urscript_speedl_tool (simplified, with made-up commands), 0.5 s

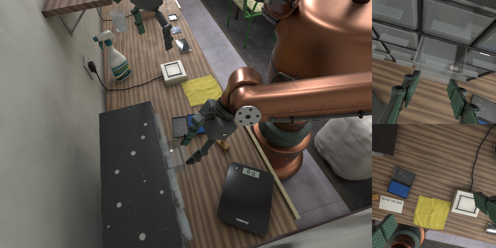R -137 397 631, 0 100 0, -71 0 71, 138. L -26 547 270, -52 84 -15, -27 0 96, 55. Camera 746, -6 83 56, 100 7 0

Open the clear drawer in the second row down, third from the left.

right: speedl(in_tool([0.000, 0.000, 0.000, 0.00, 0.00, 0.00]), a=5)
right: rq_move(0)
left: speedl(in_tool([-0.096, 0.000, -0.059, 0.00, 0.00, 0.00]), a=5)
left: rq_move(160)
